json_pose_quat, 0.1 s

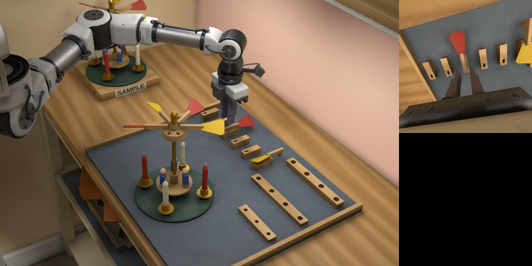R 809 -41 81, 0 0 -100, 1 -100 0, 21. Base. Camera 69 -1061 973, 43 67 -60, 85 -52 2
{"arm": {"position": [0.809, -0.041, 0.081], "rotation": [0.001, 1.000, 0.005, 0.000], "gripper": 0.021}, "base": [0.000, 0.000, 0.000]}

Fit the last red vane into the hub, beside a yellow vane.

{"arm": {"position": [0.810, -0.041, 0.078]}}
